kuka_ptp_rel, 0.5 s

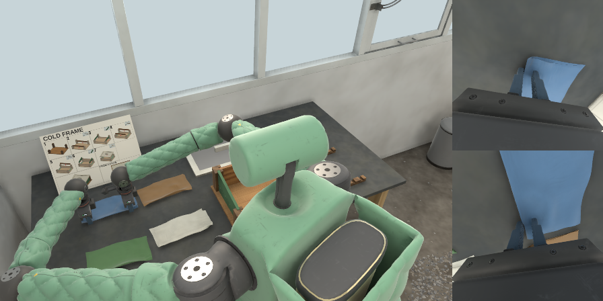R joints 81 13 -102 80 78 -75 0, 828 103 14, 8 -3 -100, 94 -33 8, 18. L joints 74 42 -89 83 -103 74 -67, 890 272 13, 7 -3 -100, 94 -34 8, 18. Torso joints 705. Base. Camera -295 489 1235, 58 -51 -63, -67 -74 -3

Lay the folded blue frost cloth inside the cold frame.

R: PTP_REL {A1 0.03, A2 -0.15, A3 0.19, A4 -0.89, A5 0.26, A6 -0.31, A7 -0.49}
R: GRIP(5.5)
L: PTP_REL {A1 0.16, A2 -0.58, A3 0.06, A4 -0.78, A5 -0.09, A6 0.02, A7 -0.11}
L: GRIP(5.5)
SET_base({forward 0.3, left 0.0, turn_left -0.05})
